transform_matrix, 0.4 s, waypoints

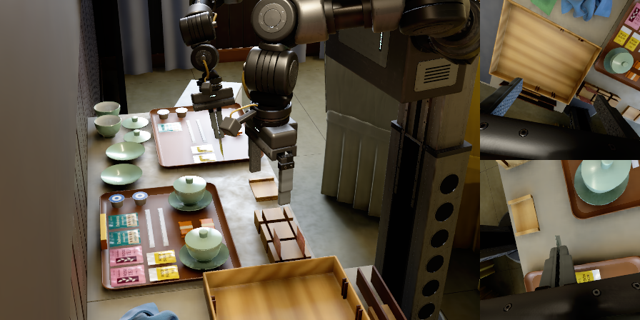R 427 -209 133, -3 36 -93, 97 -20 -11, 2. L 564 387 345, 0 0 -100, 0 -100 0, 110. Base. Camera 1005 1289 949, -34 -80 -49, -92 39 0
right matrix: 0.229 0.973 -0.035 0.427 0.911 -0.202 0.360 -0.209 0.343 -0.114 -0.932 0.133; gripper: 0.002
left matrix: 1.000 0.000 0.000 0.564 0.000 -1.000 -0.001 0.387 0.000 0.001 -1.000 0.345; gripper: 0.110
base: 0.000 0.000 0.000

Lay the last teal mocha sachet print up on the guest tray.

right matrix: 0.247 0.965 -0.084 0.448 0.908 -0.201 0.367 -0.360 0.337 -0.167 -0.927 0.127; gripper: 0.004
left matrix: 1.000 -0.001 0.001 0.564 -0.001 -1.000 0.000 0.387 0.001 0.000 -1.000 0.345
